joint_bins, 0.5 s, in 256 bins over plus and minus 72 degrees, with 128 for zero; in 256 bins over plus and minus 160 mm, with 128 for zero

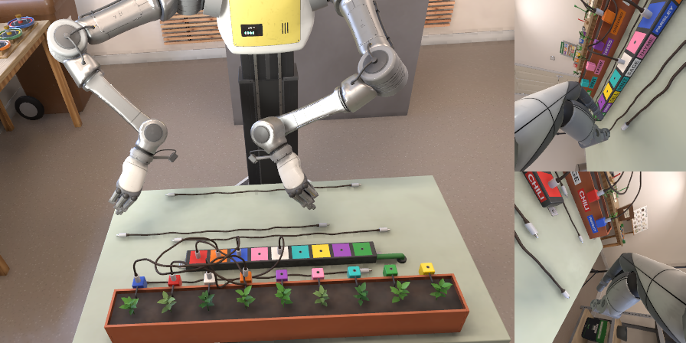R joints 62 70 -110 114 10 -74 85, 578 -444 119, 0 -60 -80, 100 -1 1, 9, tips 16 33 135, 16 69 136, 7 47 80, -11 44 71. L joints 73 25 -108 104 37 -102 102, 576 96 99, -3 57 -82, -100 -8 -2, 9, tips 16 -32 134, 16 -69 136, 7 -46 80, -11 -43 71. Torso joints 801. Base. Camera 1483 -14 995, -76 -3 -65, 1 100 -6

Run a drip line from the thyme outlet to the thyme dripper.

121 114 126 111 125 120 127 23 128 128 128 128 128 128 128 128 128 128 128 128 126 121 118 114 128 127 118 22 128 128 128 128 128 128 128 128 128 128 128 128 130 128 128 128
